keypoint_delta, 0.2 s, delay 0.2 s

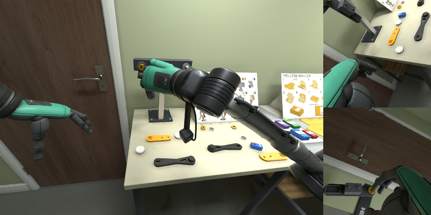R -10 108 374, 1 20 98, -99 -14 4, 36, tips 15 21 124, 24 72 125, 6 72 126, -10 40 66, -22 40 59. L -252 247 238, 0 100 0, -54 0 -84, 96, tips 15 12 123, 21 -106 124, 4 -106 125, -13 -107 122, -28 -104 102. Base. Camera 406, 2 48 88, 100 -4 0

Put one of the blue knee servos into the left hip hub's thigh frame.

R625523597542618410566596467t500500500i500500500m500499500r500500500l500500500 L500500500 B500500500
